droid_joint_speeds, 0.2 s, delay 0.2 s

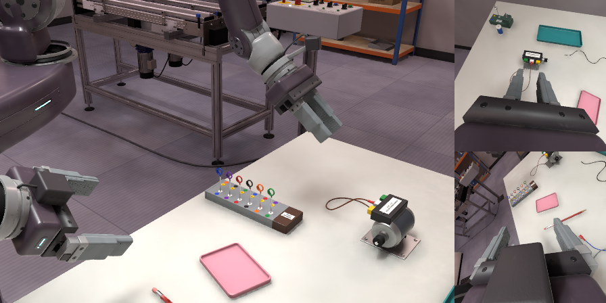R joints 16 28 40 124 -77 -61 11, 338 -70 1041, 32 80 -51, 76 -54 -36, 94. L joints 25 37 30 93 123 36 15, 571 308 1032, 74 -19 -65, -34 -94 -10, 30. Torso joints 837. Camera 659 -500 1397, -29 84 -46, 94 33 0

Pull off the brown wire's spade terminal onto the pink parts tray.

[0.00, 0.00, 0.00, 0.01, 0.00, 0.00, -0.01, 0.00, -0.10, 0.64, -0.32, -0.49, -0.45, -0.12, 0.63, 0.68, 0.000]
